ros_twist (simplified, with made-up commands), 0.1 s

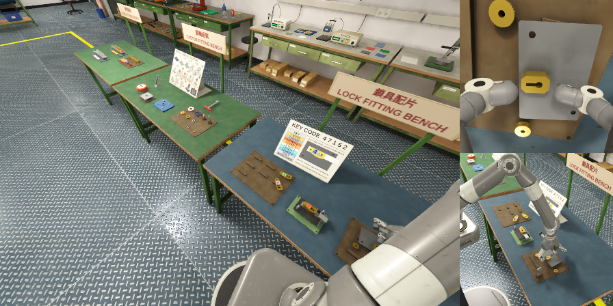R 491 -308 38, 0 0 -100, 100 -9 0, 38, tips 0 -32 158, 30 125 157, 0 29 160, -30 125 157. Base. Camera 6 196 901, 55 33 -77, 51 -86 0

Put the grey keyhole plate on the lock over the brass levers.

twist: {linear: {x: 0.000, y: -0.005, z: -0.054}, angular: {x: 0.00, y: 0.00, z: 0.00}}
gripper: {position: 0.038}
thumb: {thumb_x: 0.000, thumb_y: 0.000, thumb_z: 0.000}
index: {index_x: 0.000, index_y: 0.000, index_z: 0.000}
middle: {middle_x: 0.000, middle_y: 0.000, middle_z: 0.000}
ring: {ring_x: 0.000, ring_y: 0.000, ring_z: 0.000}
cmd_vel: {linear: {x: 0.000, y: 0.000}, angular: {z: 0.00}}
